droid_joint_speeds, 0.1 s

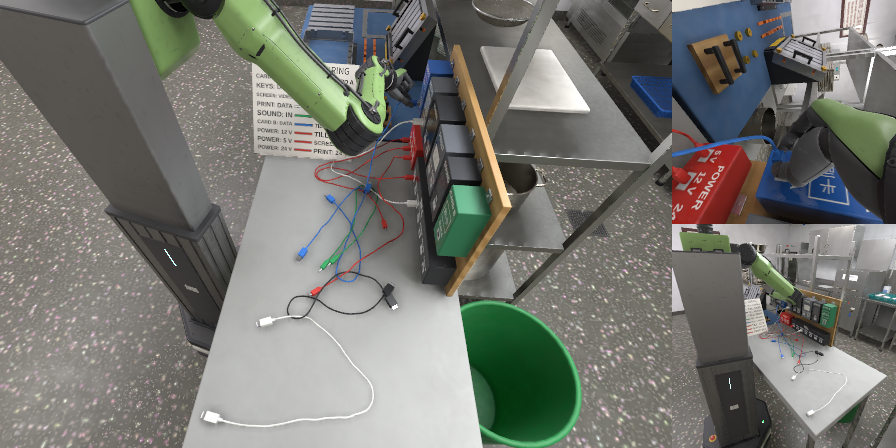R joints -14 52 105 -47 5, 468 -506 1026, 21 -70 -68, 97 24 5, 2, tips 17 35 124, 19 60 126, 7 45 63, -10 43 55. Torso joints 872. Base. Camera -503 -574 1628, 58 18 -79, 32 -95 2

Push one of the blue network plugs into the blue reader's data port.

[-0.03, 0.03, 0.00, 0.02, 0.04, 1.00, 0.000, 0.000, 0.000, 0.000, 0.000, 0.000, 0.000, 0.000, 0.000, 0.000, 0.000, 0.000, 0.000, 0.000, 0.000, 0.00]
